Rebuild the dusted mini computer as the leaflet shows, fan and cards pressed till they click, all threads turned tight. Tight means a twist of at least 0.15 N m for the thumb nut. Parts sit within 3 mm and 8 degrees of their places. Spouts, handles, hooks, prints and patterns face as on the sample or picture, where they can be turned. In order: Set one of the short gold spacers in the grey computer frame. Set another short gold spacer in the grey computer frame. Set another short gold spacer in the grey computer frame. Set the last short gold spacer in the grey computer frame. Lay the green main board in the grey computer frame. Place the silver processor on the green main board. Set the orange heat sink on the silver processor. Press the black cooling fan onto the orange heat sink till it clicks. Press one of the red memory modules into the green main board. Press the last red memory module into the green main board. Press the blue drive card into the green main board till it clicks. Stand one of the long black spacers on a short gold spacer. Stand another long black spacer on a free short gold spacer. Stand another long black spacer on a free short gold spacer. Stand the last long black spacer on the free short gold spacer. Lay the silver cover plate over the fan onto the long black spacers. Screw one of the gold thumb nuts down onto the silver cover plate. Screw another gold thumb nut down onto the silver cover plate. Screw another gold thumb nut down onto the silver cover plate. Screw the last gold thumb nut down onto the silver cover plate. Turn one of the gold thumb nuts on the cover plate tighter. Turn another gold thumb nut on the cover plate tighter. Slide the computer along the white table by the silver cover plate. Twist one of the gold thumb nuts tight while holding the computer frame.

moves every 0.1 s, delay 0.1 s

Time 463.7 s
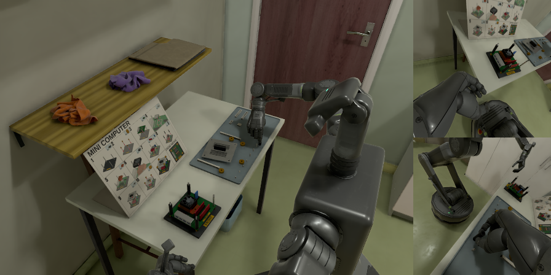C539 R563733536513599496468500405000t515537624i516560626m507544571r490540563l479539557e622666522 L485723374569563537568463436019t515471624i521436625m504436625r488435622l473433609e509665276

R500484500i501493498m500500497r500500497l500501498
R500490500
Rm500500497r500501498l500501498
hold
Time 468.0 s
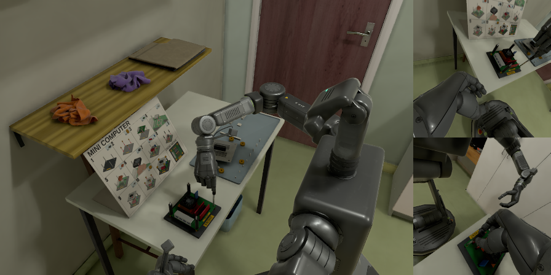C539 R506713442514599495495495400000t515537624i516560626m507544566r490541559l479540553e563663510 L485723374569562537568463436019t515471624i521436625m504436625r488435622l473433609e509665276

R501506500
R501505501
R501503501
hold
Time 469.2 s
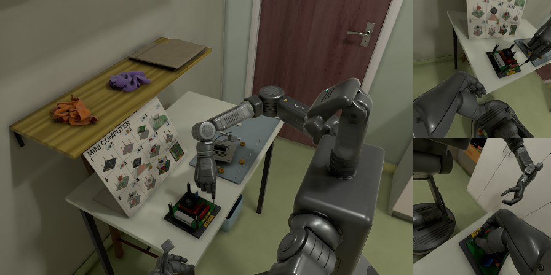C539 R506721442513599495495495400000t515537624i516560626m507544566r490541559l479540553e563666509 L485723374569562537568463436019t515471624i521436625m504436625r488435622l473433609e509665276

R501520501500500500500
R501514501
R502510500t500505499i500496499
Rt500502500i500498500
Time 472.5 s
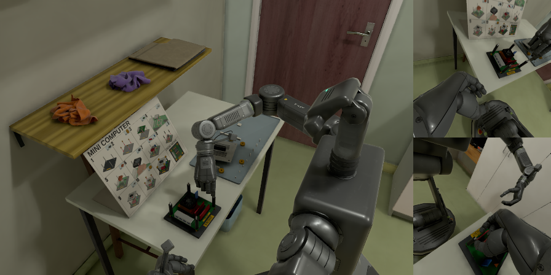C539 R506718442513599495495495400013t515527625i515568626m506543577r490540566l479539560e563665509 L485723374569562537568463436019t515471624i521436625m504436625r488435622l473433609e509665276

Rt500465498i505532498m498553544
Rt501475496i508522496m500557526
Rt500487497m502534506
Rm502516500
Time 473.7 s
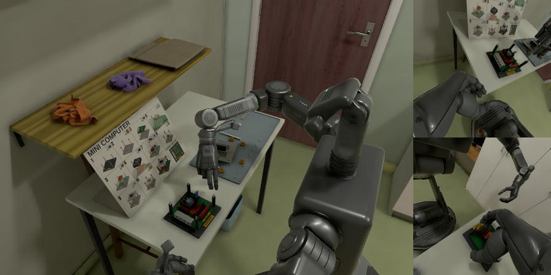C539 R508713455511599495492496400064t515508624i524589625m506585625r490540566l479539560e569663513 L485723374569562537568463436019t515471624i521436625m504436625r488435622l473433609e509665276

R508504556501505503500t500511500i500488500m500488500e529500513
R508505556501505502500t500509500i500488500m500488500e525502510
R508506556502505502500t500509500i500488500m500495500e522502508
R507506556502505502500t500502500i500494500m500495500e520502506
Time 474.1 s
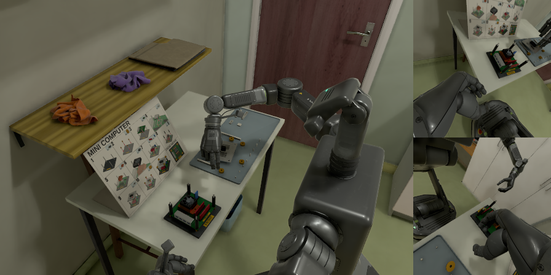C539 R511715482506600496483497401034t515522625i524572626m506570625r490540566l479539560e584663520 L485723374569562537568463436019t515471624i521436625m504436625r488435622l473433609e509665276

R507507555502505502500t500503500i500495500e516503504
R507507554502505503500e513502504
R507509553502504503500t500506499i500496499m500497499r500500498l500501498e509503503
R507510551502504502500t500501500i500499500m500499500r501500500l500501500e506504501
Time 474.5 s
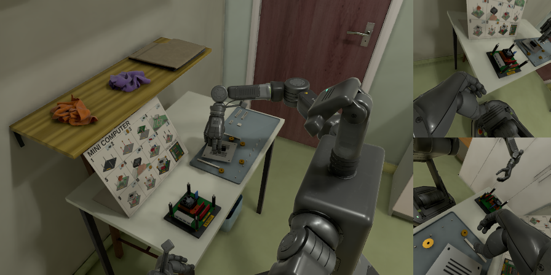C539 R514719506503600498476499403026t515526624i524566625m506567625r490540566l479539559e590664521 L485723374569562537568463436019t515471624i521436625m504436625r488435622l473433609e509665276

R506513547502504502500t500501500i500501500m500501500r500500501e501505500
R506517541502504502500m500501500r500500501l500500501e499507499
R505520528e498509498
R502520514e495508498
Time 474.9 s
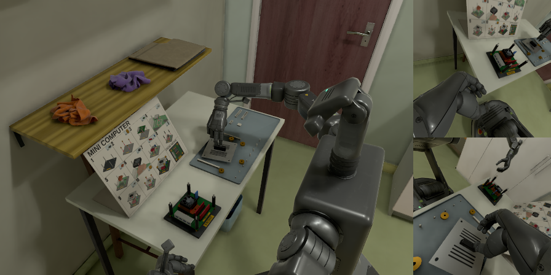C539 R516726523500600500471500404026t515526624i524567625m506567625r490540566l479539560e590667521 L485723374569563537568463436019t515471624i521436625m504436625r488435622l473433609e509664276

R501517505500501500500
R500509501
hold
R501500499
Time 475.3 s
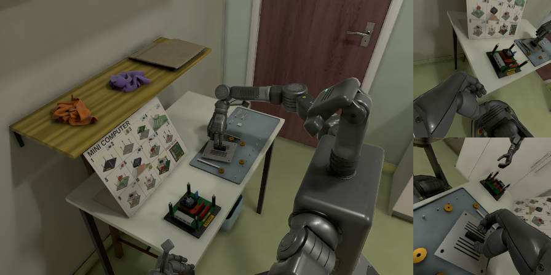C539 R516731524500600500470500405026t515526624i524567625m506567625r490540566l479539560e589669521 L485723374569562537568463436019t515471624i521436625m504436625r488435622l473433609e509665276

hold
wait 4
R500499499
hold
hold
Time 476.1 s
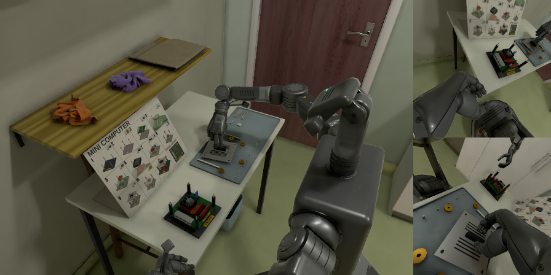C539 R516731524500600500470500405026t515526624i524567625m506567625r490540566l479539560e589669521 L485723374569562537568463436019t515471624i521436625m504436625r488435622l473433609e509665276

hold
R500505500
R500511501
R501513501
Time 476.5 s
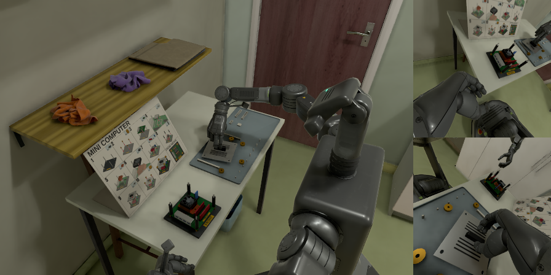C539 R515733524500600500470500405026t515526624i524567625m506567625r490540566l479539560e588670521 L485723374569562537568463436019t515471624i521436625m504436625r488435622l473433609e509665276

R501512501
hold
R500502499
R500499499
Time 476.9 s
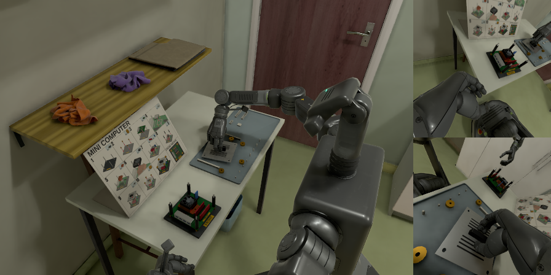C539 R515737524500600500470500405026t515526624i524567625m506567625r490540566l479539560e587672520 L485723374569562537568463436019t515471624i521436625m504436625r488435622l473433609e509665276

Rt500505500i500495500m500496500
hold
Rt500505500i500495500m500495500
Rt500504500i500495500m500495500
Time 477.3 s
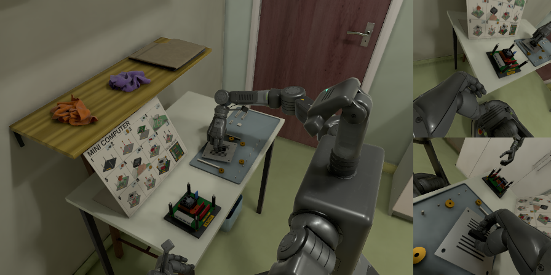C539 R515737524500600500470500405017t515531624i524563625m506563625r490540566l479539560e587672520 L485723374569562537568463436019t515471624i521436625m504436625r488435622l473433609e509665276

Rt500504500i500495500m500495500
R501499500t500504500i500494500m500495500
Rt500499500i500494500m500495500
Rt501508497i499496498m500497498r500500499l500500499
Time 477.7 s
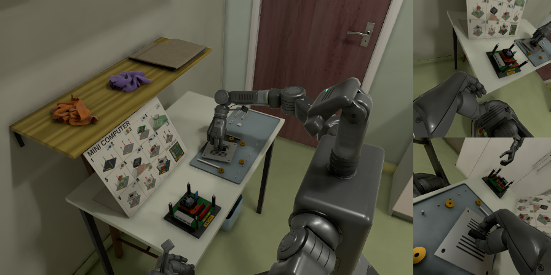C539 R515737524500600500470500405010t515533625i524558626m506558626r490540566l479539560e587672520 L485723374569562537568463436019t515471624i521436625m504436625r488435622l473433609e509665276

Rt502517494i498494497m500495497r500500497l500500497
Rt503525491i498493496m499493496l501500497
R501495500t502522492i498491496m499492496r500500497
R501488500i498490496r500500497l501501498
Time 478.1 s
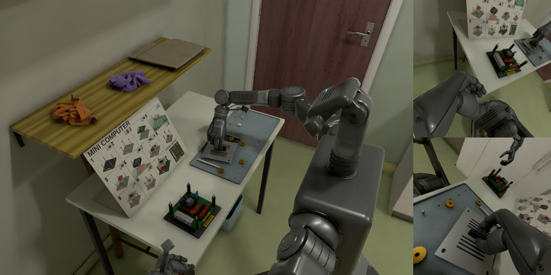C539 R515737524500600500470500405008t515535624i523558625m506558625r490540563l479539557e588672520 L485723374569562537568463436019t515471624i521436625m504436625r488435622l473433609e509665276

R500482500i498489496m500491496l501500498
R500482499r500500497l500500498
R501486499r500500497l500500498
R501492500
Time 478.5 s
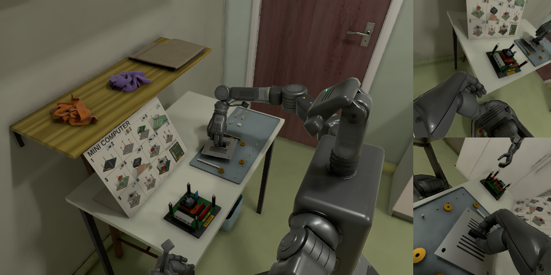C539 R515731524500600500470500405008t515535624i523558625m507558625r490540560l479540555e588670520 L485723374569562537568463436019t515471624i521436625m504436625r488435622l473433609e509665276

Rr500501498l500501498
hold
hold
R500492496501498500500r499501498l500501498
R498484490500496500500e498490500
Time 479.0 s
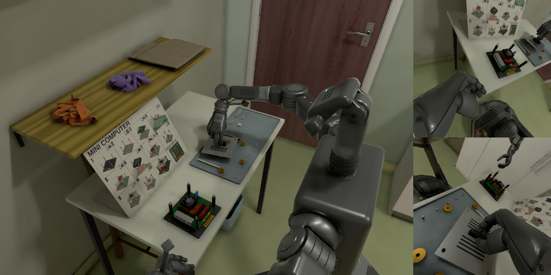C539 R515730524500600500470500405008t515535624i523558625m507558625r490541558l479541552e589670521 L485723374569562537568463436019t515471624i521436625m504436625r488435622l473433609e509665276

R494479479500491500500
R490479468500486500500m499490495r500502499
R488482459500483500500
R486484456499481500500
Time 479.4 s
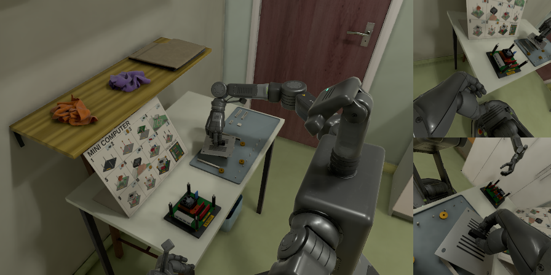C539 R512722514500600500486500401008t515535624i523558625m507558625r490542556l478542551e584666520 L485723374569562537568463436019t515471624i521436625m504436625r488435622l473433609e509665276

R486486455499481500500e474494491
R486488455499481500500e473493489
R487489455500481500500e472495488
R487490455499481500500e470498485
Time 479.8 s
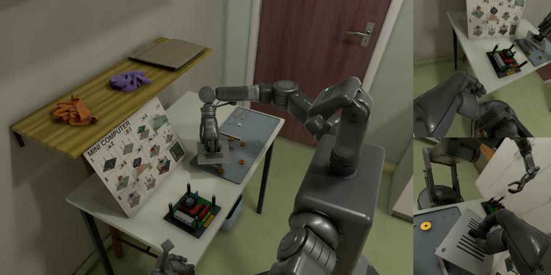C539 R506717494500600499514499401008t515535624i523558625m507558625r490543556l478542551e572663515 L485723374569562537568463436019t515471624i521436625m504436625r488435622l473433609e509665276

R487490455499481500500e470497483
R486490455499481500500e467496479
R487491456499481500500e467497477
R486489456499481501500e467496474
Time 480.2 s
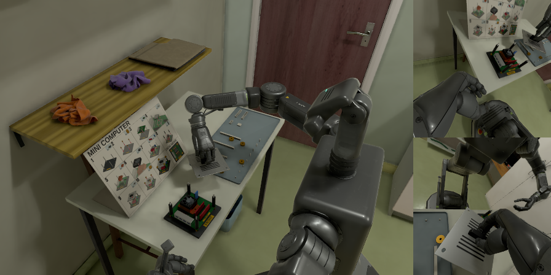C539 R499713475501600499542498409008t515535624i523558625m507558625r490543556l478542551e558662506 L485723374569562537568463436019t515471624i521436625m504436625r488435622l473433609e509665276

R487491456500481500500e467496470
R488492456500481500500e467496467
R488494456499481500500e469497464
R487495457499482500500
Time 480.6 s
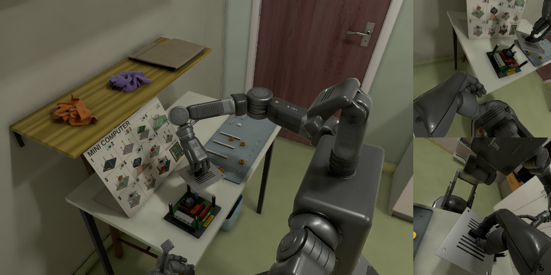C539 R493710456501600498566498425008t515535624i523558625m507558625r490543556l478542551e544661492 L485723374569562537568463436019t515471624i521436625m504436625r488435622l473433609e509665276

R487499459500483501500
R490504463500484501500
R494510476500489500500
R497514488500494500500
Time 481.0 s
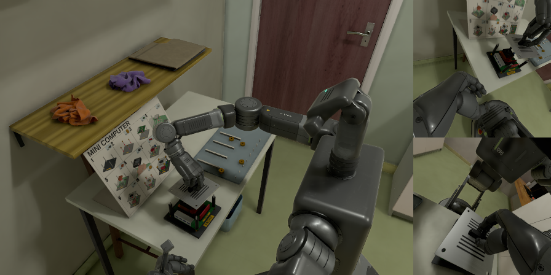C539 R488710440501600498581498442008t515535624i523558625m507558625r490543556l478542551e536661480 L485723374569562537568463436019t515471624i521436625m504436625r488435622l473433609e509665276

R500514497
R501508500
R501503500
R501500500
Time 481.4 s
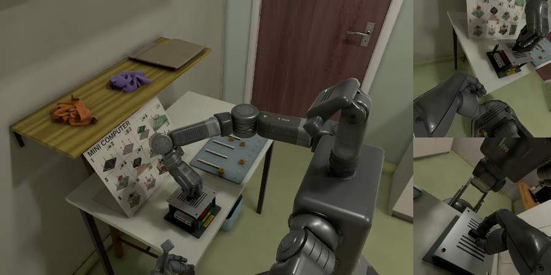C539 R487716437502600498584498446008t515535624i523558625m507558625r490543556l478542551e534665475 L485723374569562537568463436019t515471624i521436625m504436625r488435622l473433609e509665276

hold
hold
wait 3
R502498501
hold
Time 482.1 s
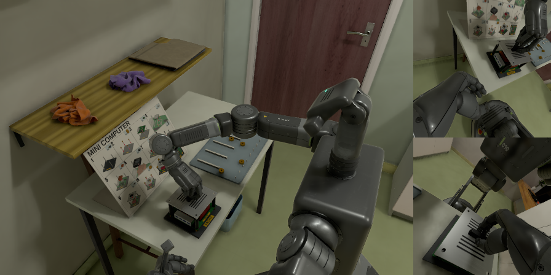C539 R487717437501600498584498446008t515535624i523558625m507558625r490543556l478542551e534665475 L485723374569562537568463436019t515471624i521436625m504436625r488435622l473433609e509665276

hold
hold
R502501500
R501504500e499499497
R501505501
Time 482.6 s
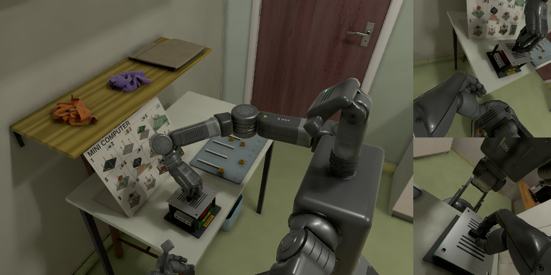C539 R487717437501600498584498446008t515535624i523558625m507558625r490543556l478542551e534665475 L485723374569562537568463436019t515471624i521436625m504436625r488435622l473433609e509665276

R501504500
R502503500500499500500
hold
hold
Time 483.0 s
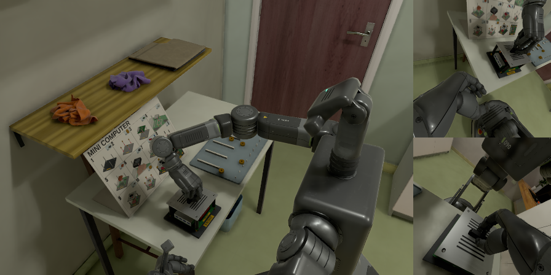C539 R487719437502600498584498446008t515535624i523558625m507558625r490543556l478542551e534665475 L485723374569562537568463436019t515471624i521436625m504436625r488435622l473433609e509665276

R501503500
R501507500t501515495i499493498m499492497
R501505500t500505499i500497499m500497499
Rt500499500i500501500m500501500
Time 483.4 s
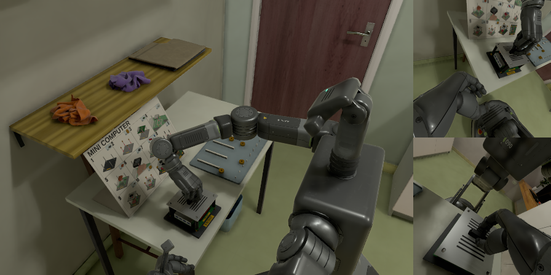C539 R487721437502600498585498447008t515535624i523558625m507558625r490543556l478542551e534666474 L485723374569562537568463436019t515471624i521436625m504436625r488435622l473433609e509665276

Rt500499500m500501500
Rt500499500i500502500m500502500
Rt500498500i500502500m500502500
Rt500496500i500504500m500504500
hold
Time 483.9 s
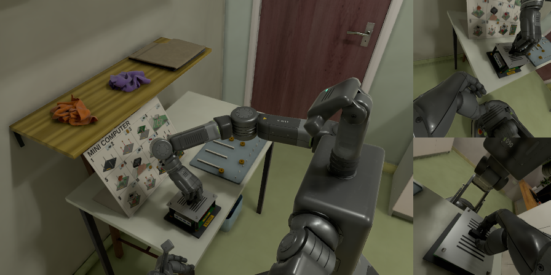C539 R487721437502600498585498447014t515532624i524561625m507561625r490543556l478542551e534666474 L485723374569562537568463436019t515471624i521436625m504436625r488435622l473433609e509665276

Rt500498500m500503500r500499502l500499501
Ri500501500r500498506l500498505
R501499501i500501500r500498505l500499504
Rr500498504l501499506
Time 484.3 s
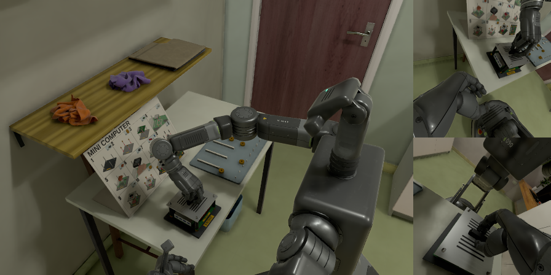C539 R487721437502600498585498447020t515529624i524564625m507564625r490542558l478540552e534666474 L485723374569562537568463436019t515471624i521436625m504436625r488435622l473433609e509665276

Rr500498503
Rr500499503l501499504
Rl500500502
Rr500500502 Li500499500
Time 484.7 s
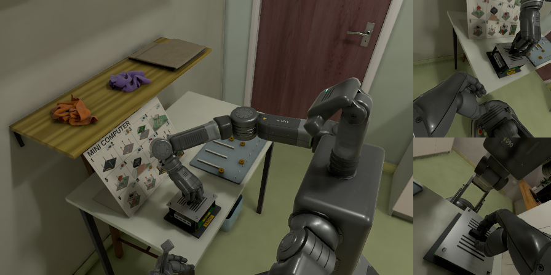C539 R487721437502600498585498447020t515529624i524565625m507564625r490539564l479539559e534666474 L485723374569562537568463436019t515471624i521436625m504436625r488435622l473433609e509665276

Lt514495500i501489502m500494502r500499500
Rr500501501 Lt538478492i502461498m499472505r499488503l498496500
Rr500501501 Lt548459477i504442487m499441497r497457500l494480499
Lt535446462i505438472m500431483r496441490l490463492
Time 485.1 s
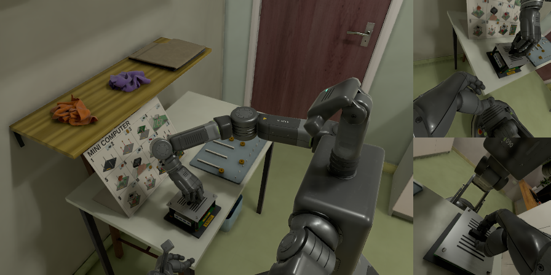C539 R487721437502600498585498447020t515529624i524565625m507564625r490540565l478539559e534666474 L485723374569562537568463436030t543459622i522410626m504418630r487427624l471430609e509665276

Lt503445456i503464479m501444474r496438474l489455480
Lt489464471i501484488m501474484l493467479
Lt493484486i501492492m501489491l498483486
Lt494494496m500494494r500495494l500493492
